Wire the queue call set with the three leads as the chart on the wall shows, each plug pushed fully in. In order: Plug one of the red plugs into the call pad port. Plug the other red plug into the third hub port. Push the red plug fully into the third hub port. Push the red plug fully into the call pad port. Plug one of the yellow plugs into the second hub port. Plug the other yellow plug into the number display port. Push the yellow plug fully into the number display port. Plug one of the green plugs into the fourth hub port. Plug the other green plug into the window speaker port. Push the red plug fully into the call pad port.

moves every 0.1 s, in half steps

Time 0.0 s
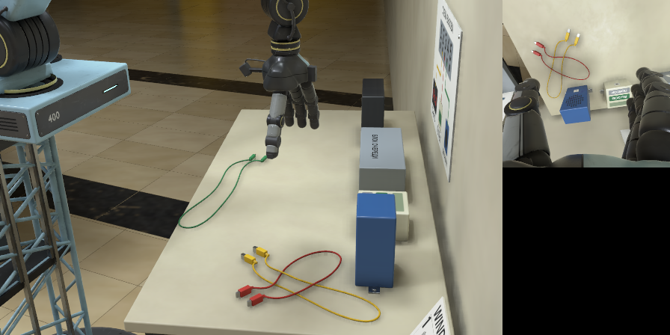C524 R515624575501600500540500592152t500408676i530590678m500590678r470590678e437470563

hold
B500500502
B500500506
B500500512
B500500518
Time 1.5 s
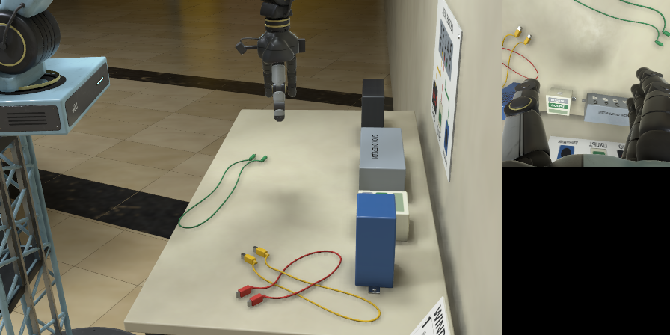C524 R512624636501600500503500600152t500408676i530590678m500590678r470590678e444471593

B499500570
B499500572
B498500575
B498500577
B499500579
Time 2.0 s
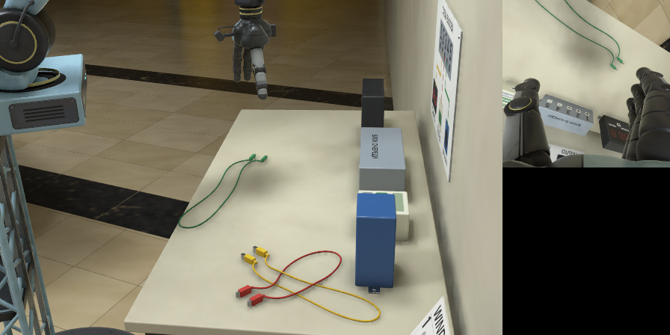C524 R495624678501600500475500597152t500408676i530590678m500590678r470590678e442471618

B499500580
B498500580
R498498499 B498500580
B498500580
R500500500 B499500579
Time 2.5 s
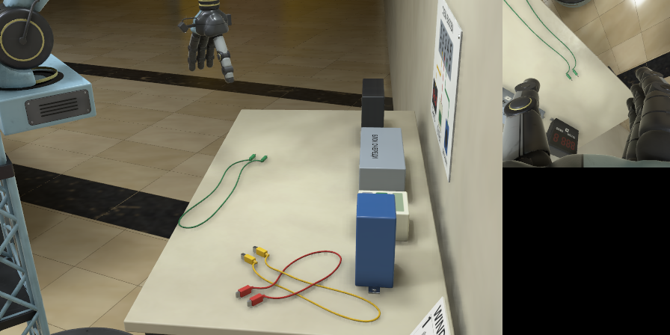C524 R464624717501600500447500585152t500408676i530590678m500590678r470590678e432470643

B499500578
B498500577
B498500575
B499500572
B499500569
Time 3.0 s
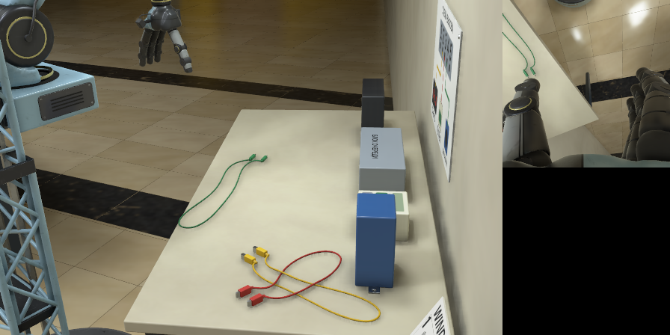C524 R426624743501600501425500567152t500408676i530590678m500590678r470590678e416470663

B499500565
B499500562
B498500558
R503500499 B498500554
B499500549
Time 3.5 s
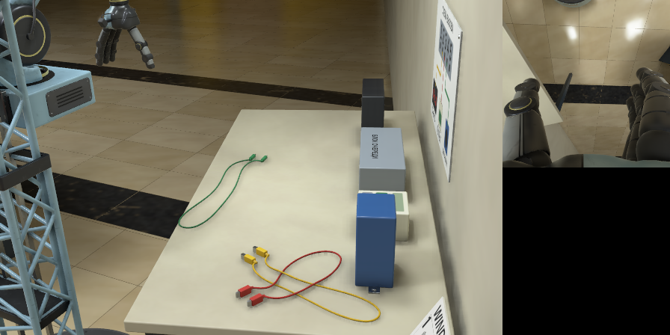C524 R392624755500600501412500548152t500408676i530590678m500590678r470590678e399470675

B500500544
B499500539
R501500498 B499500533
B499500528
B500500522
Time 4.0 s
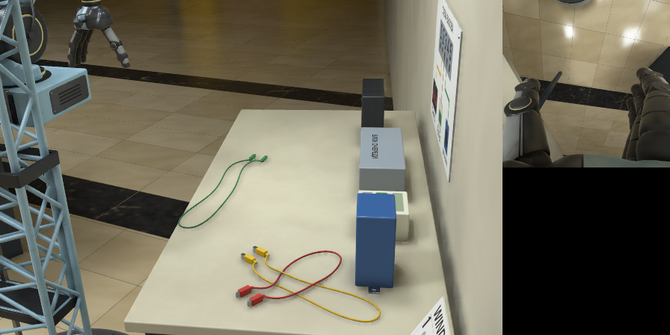C524 R371624758500600501407500536152t500408676i530590678m500590678r470590678e388470681

B500500516
R503500499 B500500510
hold
B505500504
B515500508
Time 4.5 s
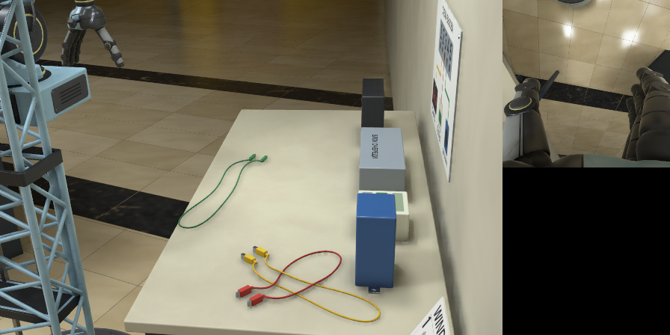C524 R367624760500600501406500533152t500408676i530590678m500590678r470590678e385470683

B527500513
B538500518
B548501524
R499500502 B555501529
B561502530
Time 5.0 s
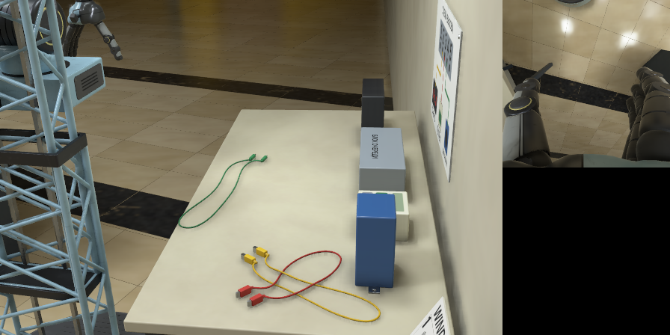C524 R360624784500600501403500525152t500408676i530590678m500590678r470590678e385470706

B564502532
B565502532
B563502531
B559502530
B553501526
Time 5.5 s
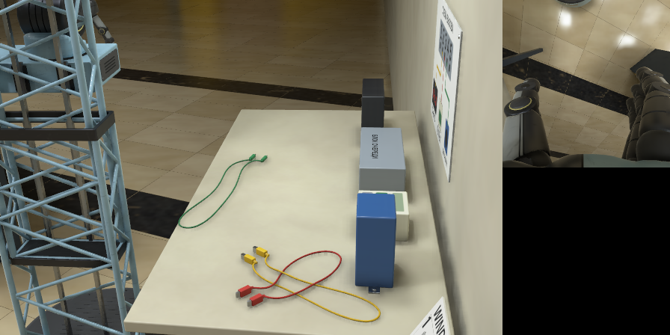C524 R347624816500600501401500513152t500408676i530590678m500590678r470590678e381470742

B545501522
B534501518
B523500512
B512500505
B504500499
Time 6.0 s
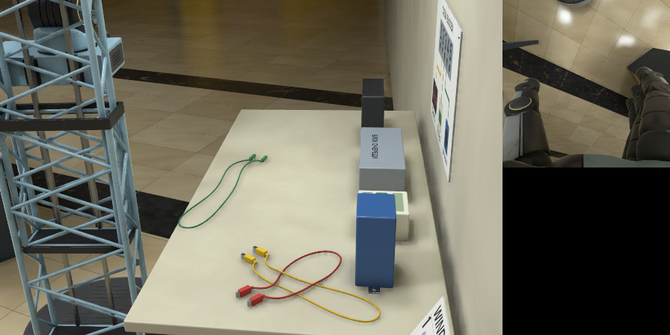C524 R342624829500600501400500509152t500408676i530590678m500590678r470590678e378470759

R501498498 B501500492
B501500483
B502500474
R504500501 B504500466
R503500499 B505500459
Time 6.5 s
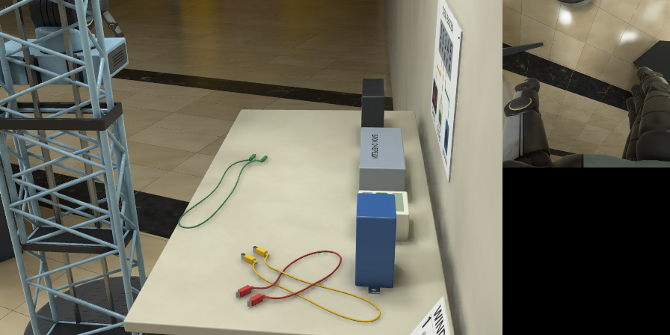C524 R357624832500600501402500518152t500408676i530590678m500590678r470590678e385470759

B505500453
B506500446
R503500499 B508500440
B508500435
B508499430
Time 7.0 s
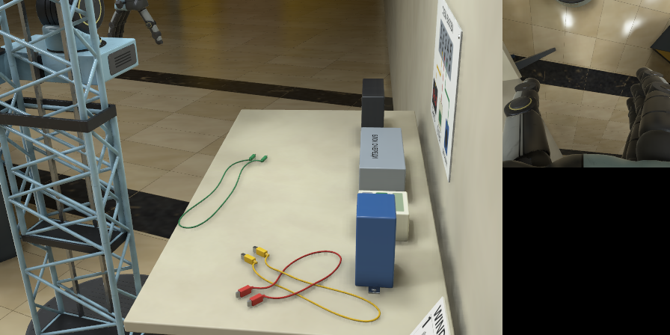C524 R394625834500600501408500539152t500408676i530590678m500590678r470590678e404470757

B509499427
R501498498 B510499425
B510499424
B510499423
B509499423
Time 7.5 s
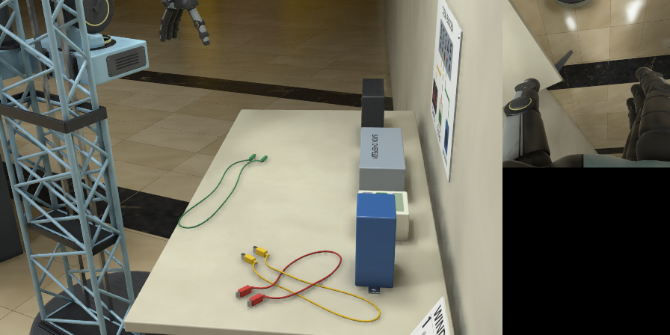C524 R441624825500600501423500564152t500408676i530590678m500590678r470590678e429470748

B509499424
B509499426
B509499429
B509499433
B508499437
